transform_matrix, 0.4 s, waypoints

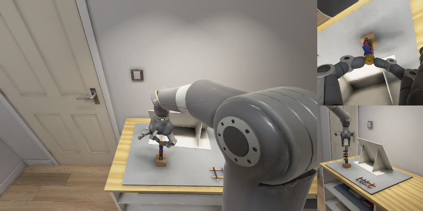R 477 228 996, 0 1 -100, 36 93 1, 18, tips 0 -23 158, 30 115 165, 0 18 160, -30 116 164. Base. Camera 26 170 1574, 80 12 -59, 15 -99 0
matrix: -0.935 0.355 0.002 0.477 0.355 0.935 0.014 0.228 0.003 0.014 -1.000 0.996; gripper: 0.018; thumb: 0.000 -0.023 0.158; index: 0.030 0.115 0.165; middle: 0.000 0.018 0.160; ring: -0.030 0.116 0.164
base: 0.000 0.000 0.000

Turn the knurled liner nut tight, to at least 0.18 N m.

matrix: -0.393 0.919 0.011 0.478 0.919 0.393 0.008 0.227 0.003 0.014 -1.000 0.995; gripper: 0.003; thumb: 0.000 -0.016 0.155; index: 0.030 0.111 0.168; middle: 0.000 0.007 0.155; ring: -0.030 0.116 0.163
